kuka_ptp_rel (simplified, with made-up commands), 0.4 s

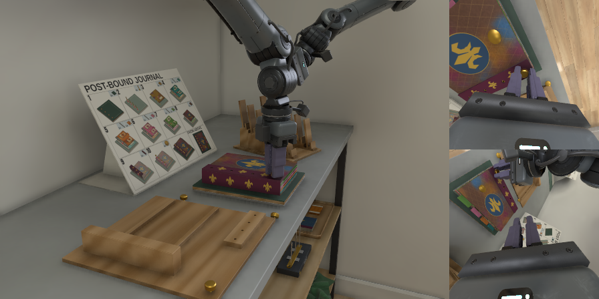R joints 5 75 -44 131 -21 0 133, 337 -145 1061, 30 79 -54, 16 52 84, 13. L joints 80 1 -129 104 -53 -18 -119, 282 12 895, 0 0 -100, -78 63 0, 17. Torso joints 662. Base. Camera 23 872 1220, 39 -87 -29, -91 -41 -1

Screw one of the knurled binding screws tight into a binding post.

R: PTP_REL {A1 -0.05, A2 -0.07, A3 -0.05, A4 -0.07, A5 0.03, A6 -0.01, A7 -0.10}
L: PTP_REL {A1 2.30, A2 -2.01, A3 -3.04, A4 0.34, A5 3.34, A6 1.60, A7 -33.79}
L: GRIP(31.7)
